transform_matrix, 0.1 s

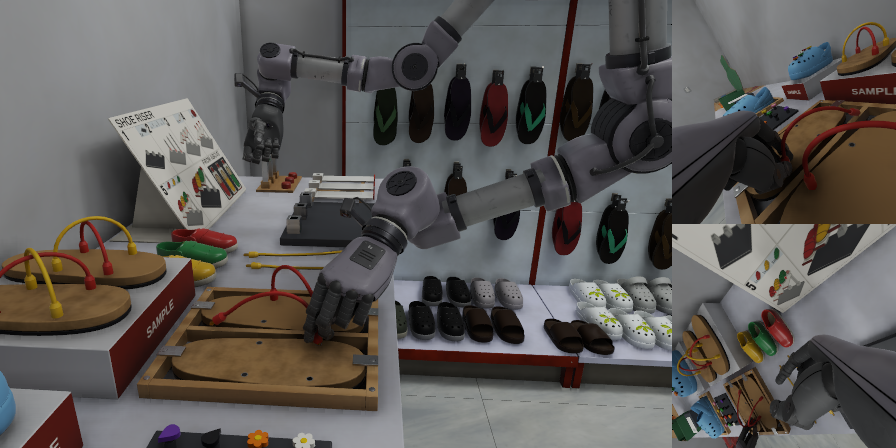R 566 -33 202, -30 94 -13, 34 -2 -94, 11, tips 15 29 124, 22 65 126, 5 44 74, -11 40 66, -27 38 59. L 353 348 36, 31 14 -94, -29 -93 -24, 0, tips 16 -48 121, 22 -65 128, 5 -44 120, -12 -43 56, -28 -40 51. Base. Camera 236 900 390, 16 -93 -34, -99 -17 0
right matrix: 0.891 0.339 -0.302 0.566 0.327 -0.019 0.945 -0.033 0.314 -0.941 -0.127 0.202; gripper: 0.011; thumb: 0.015 0.029 0.124; index: 0.022 0.065 0.126; middle: 0.005 0.044 0.074; ring: -0.011 0.040 0.066; little: -0.027 0.038 0.059
left matrix: 0.906 -0.287 0.312 0.353 -0.344 -0.928 0.144 0.348 0.248 -0.237 -0.939 0.036; gripper: 0.000; thumb: 0.016 -0.048 0.121; index: 0.022 -0.065 0.128; middle: 0.005 -0.044 0.120; ring: -0.012 -0.043 0.056; little: -0.028 -0.040 0.051
base: 0.000 0.000 0.000

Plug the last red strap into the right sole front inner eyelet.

right matrix: 0.892 0.338 -0.302 0.565 0.327 -0.019 0.945 -0.032 0.313 -0.941 -0.127 0.202; gripper: 0.010; thumb: 0.015 0.028 0.124; little: -0.027 0.038 0.058
left matrix: 0.912 -0.287 0.294 0.347 -0.338 -0.931 0.138 0.350 0.234 -0.225 -0.946 0.025; thumb: 0.021 -0.080 0.100; index: 0.019 -0.029 0.113; middle: 0.005 -0.036 0.115; little: -0.027 -0.040 0.051
